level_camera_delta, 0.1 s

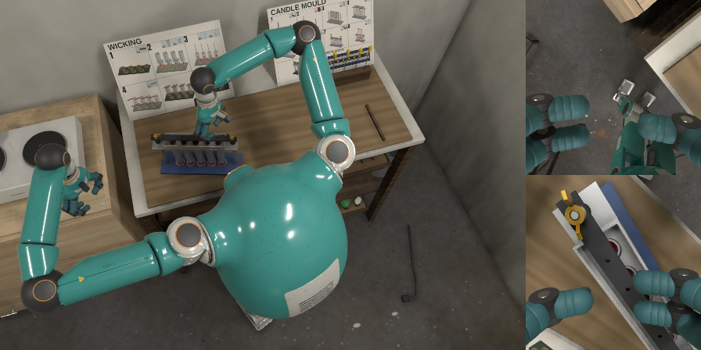R -179 1101 754, -2 100 0, -51 -1 -86, 26, tips 0 -22 129, 12 21 130, -12 21 130. L -507 1069 497, 0 100 1, 46 0 89, 32, tips 0 25 129, 12 -24 131, -12 -24 131. Base. Camera 2193, -2 88 47, 100 2 0

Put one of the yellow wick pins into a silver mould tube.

R546500543500497499504t500498501i500502501m500502501 L500500500500500500500t500501500i500500500m500499500 B500500500
